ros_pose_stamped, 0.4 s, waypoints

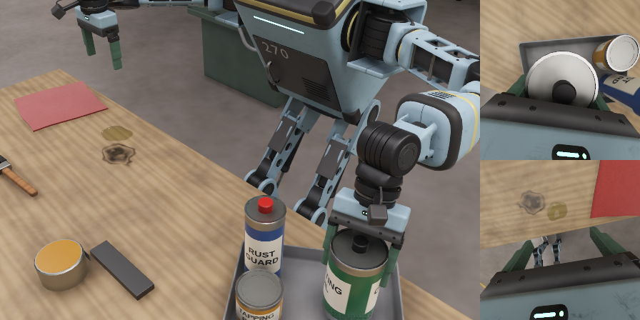R 539 -261 222, 0 0 -100, 0 -100 0, 110. L 591 535 116, 32 9 -94, 27 -96 0, 87. Camera 1088 758 719, -57 -56 -60, -70 72 0
right_pose: {position: {x: 0.5386, y: -0.2608, z: 0.2216}, orientation: {x: 1.000, y: 0.000, z: 0.000, w: 0.000}}
right_gripper: {position: 0.1100}
left_pose: {position: {x: 0.5905, y: 0.5350, z: 0.1161}, orientation: {x: -0.976, y: -0.134, z: -0.170, w: 0.022}}
left_gripper: {position: 0.0870}

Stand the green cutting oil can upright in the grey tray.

right_pose: {position: {x: 0.5380, y: -0.2614, z: 0.2218}, orientation: {x: 1.000, y: 0.000, z: 0.000, w: 0.000}}
left_pose: {position: {x: 0.5906, y: 0.5339, z: 0.1113}, orientation: {x: -0.976, y: -0.134, z: -0.171, w: 0.022}}
left_gripper: {position: 0.0769}
